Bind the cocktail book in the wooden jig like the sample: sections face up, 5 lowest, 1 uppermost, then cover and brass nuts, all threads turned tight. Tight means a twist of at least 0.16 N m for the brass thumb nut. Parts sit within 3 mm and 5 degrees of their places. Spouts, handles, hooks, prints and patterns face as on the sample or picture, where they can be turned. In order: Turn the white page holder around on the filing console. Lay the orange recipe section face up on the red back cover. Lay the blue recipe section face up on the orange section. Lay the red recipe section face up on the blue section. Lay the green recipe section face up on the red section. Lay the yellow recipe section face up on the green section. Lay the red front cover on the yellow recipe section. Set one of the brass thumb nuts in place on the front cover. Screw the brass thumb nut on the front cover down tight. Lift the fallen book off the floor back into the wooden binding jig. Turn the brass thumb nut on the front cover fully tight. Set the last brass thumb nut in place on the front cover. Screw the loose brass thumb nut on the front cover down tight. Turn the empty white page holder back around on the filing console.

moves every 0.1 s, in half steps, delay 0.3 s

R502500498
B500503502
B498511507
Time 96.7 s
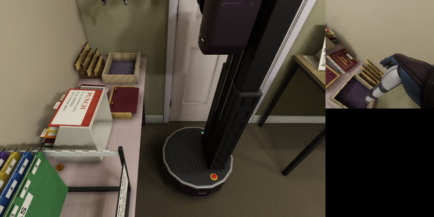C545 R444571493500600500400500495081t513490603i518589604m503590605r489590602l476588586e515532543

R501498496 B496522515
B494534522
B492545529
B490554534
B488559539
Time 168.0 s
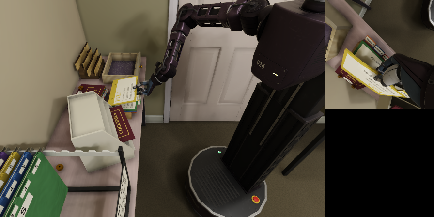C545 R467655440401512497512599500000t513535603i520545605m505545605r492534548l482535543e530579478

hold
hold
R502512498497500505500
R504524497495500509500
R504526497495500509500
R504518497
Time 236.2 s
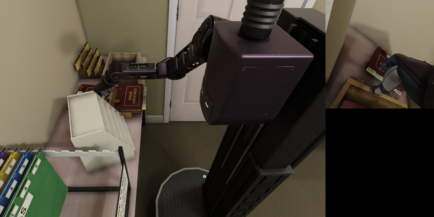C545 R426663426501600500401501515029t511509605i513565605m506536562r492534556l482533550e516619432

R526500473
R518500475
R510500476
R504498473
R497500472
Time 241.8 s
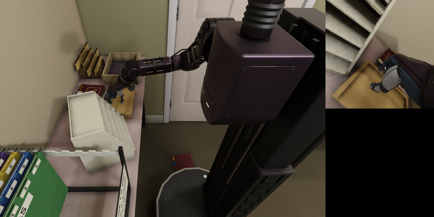C545 R445663423500600500401500489024t513514605i513565605m506536562r492534556l482533550e533614443

B448498491
B442497490
B437496489
B432496489
B428496488
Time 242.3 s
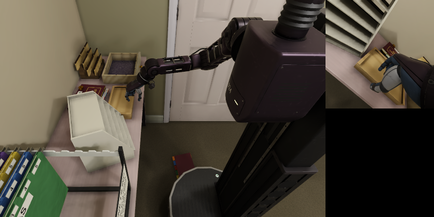C545 R469662428500600500400500492024t513514605i513565605m506536562r492534556l482533550e555614445

B427497488
B428497488
B429497488
B430496488
B434496489
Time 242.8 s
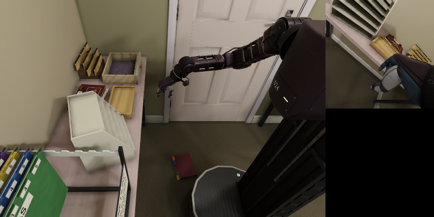C545 R509662435500600500400500496024t513514605i513565605m506536562r492534556l482533550e593614449

B439497490
B444497491
B451498492
B460498493
B468498495
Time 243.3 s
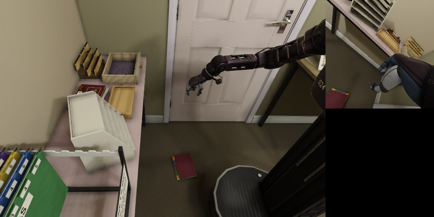C545 R546662441500600500400500500024t513514605i513565605m506536562r492534556l482533550e632614451

B477498496
B486499498
hold
hold
hold
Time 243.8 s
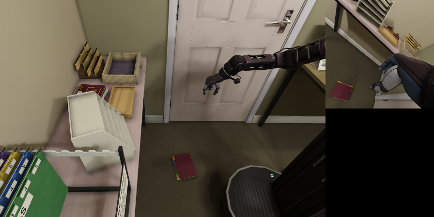C545 R566662443500600500400500502024t513514605i513565605m506536562r492534556l482533550e654614451

hold
hold
hold
R500502498
R500508498e500508500
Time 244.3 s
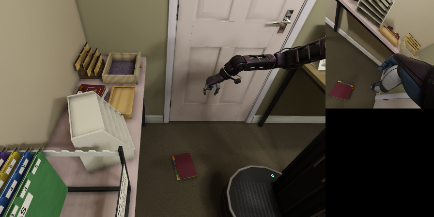C545 R566662443500600500400500502024t513514605i513565605m506536562r492534556l482533550e655614451

R500514498e500516500
R500522498e500524502
R500528498e500530502
R500536498e500536502
R500542498e500542500
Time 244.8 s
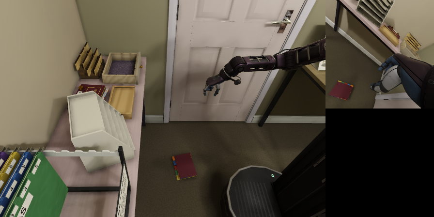C545 R566664443500600500400500502024t513514605i513565605m506536562r492534556l482533550e655616451

R500550498e500546498
R500556498e499550496
R500554498e500548498
R500550498e500548500
R500546500e500546502
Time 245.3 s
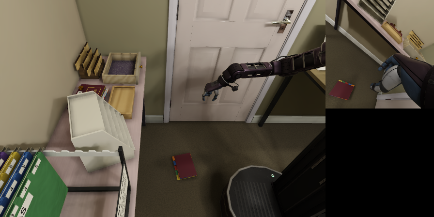C545 R566674443500600500400500502024t513514605i513565605m506536562r492534556l482533550e655625451

R500548500e500548500
R500544500e502546500
R502544498e502546500
R502544498e500546500
R500546498e500546502
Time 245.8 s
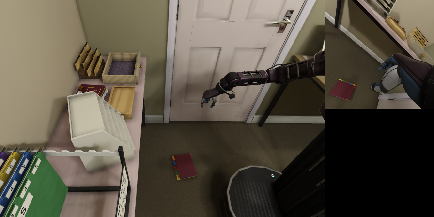C545 R566687443500600500400500502024t513514605i513565605m506536562r492534556l482533550e655636450

R500548498e500548502
R500548498e500548502
R500548498e500548500
R500546498e500546500
R500544498e500546500
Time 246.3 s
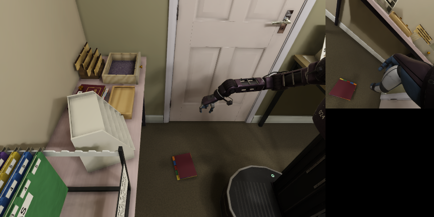C545 R566698443500600500400500502024t513514605i513565605m506536562r492534556l482533550e655647450

R500548498e500548500
R500548500e500548500
R500546500e500546500
R500544500e502544500
R502540498e500542502
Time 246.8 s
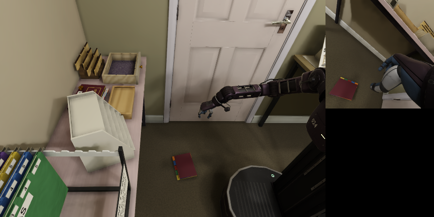C545 R566709442500600500400500502024t513514605i513565605m506536562r492534556l482533550e655659450

R502544498e500546500
R500544498e500546502
R500550498e500548500
R500546500e500546500
R500544500e500546500
